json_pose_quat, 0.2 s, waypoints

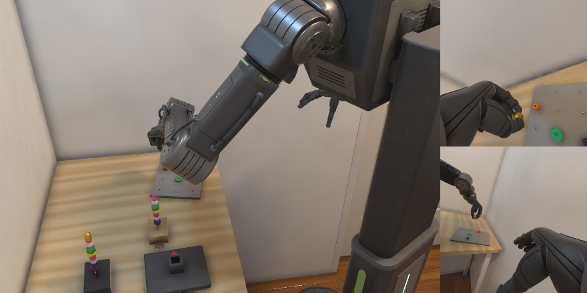R 280 -142 206, 19 48 -86, 91 25 34, 81, tips 13 -10 103, 18 89 104, 3 90 105, -11 90 102, -24 88 86. L 509 235 120, 1 0 -100, -100 -2 -1, 7, tips 13 -29 104, 20 -50 105, 5 -49 105, -8 -34 48, -18 -34 44. Base. Camera -451 785 882, 65 -51 -57, -62 -78 -1
{"right": {"position": [0.280, -0.142, 0.206], "rotation": [0.061, -0.554, -0.789, -0.259], "gripper": 0.081, "thumb": [0.013, -0.010, 0.103], "index": [0.018, 0.089, 0.104], "middle": [0.003, 0.090, 0.105], "ring": [-0.011, 0.090, 0.102], "little": [-0.024, 0.088, 0.086]}, "left": {"position": [0.509, 0.235, 0.120], "rotation": [0.003, -0.713, 0.701, -0.002], "gripper": 0.007, "thumb": [0.013, -0.029, 0.104], "index": [0.020, -0.050, 0.105], "middle": [0.005, -0.049, 0.105], "ring": [-0.008, -0.034, 0.048], "little": [-0.018, -0.034, 0.044]}, "base": [0.000, 0.000, 0.000]}

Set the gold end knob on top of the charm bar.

{"right": {"rotation": [0.061, -0.555, -0.789, -0.258]}, "left": {"position": [0.460, 0.284, 0.144], "rotation": [0.001, -0.731, 0.682, 0.002], "gripper": 0.000, "thumb": [0.014, -0.041, 0.101], "index": [0.019, -0.043, 0.103], "middle": [0.005, -0.044, 0.102], "ring": [-0.009, -0.034, 0.048], "little": [-0.018, -0.035, 0.043]}}
